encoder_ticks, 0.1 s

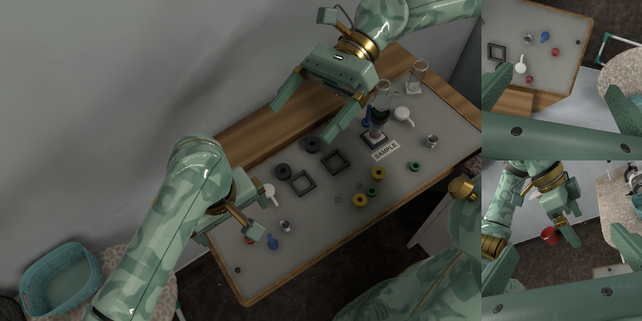R joints 118 30 -97 100 -14 45 -68, 398 78 465, -24 95 -22, 95 18 -27, 110. L joints 141 57 -110 119 160 -118 99, 359 256 354, 0 0 -100, 0 100 0, 110. Torso joints 378. Base. Camera 113 248 978, 48 -9 -87, -50 -84 -19
3389,2395,942,3181,1892,2558,1279,110,3654,2699,798,3407,3870,708,3177,110,378,0,0,2048

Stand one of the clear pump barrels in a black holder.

3385,2404,934,3199,2106,2351,1496,110,3653,2699,798,3407,3870,708,3177,110,379,0,0,2048
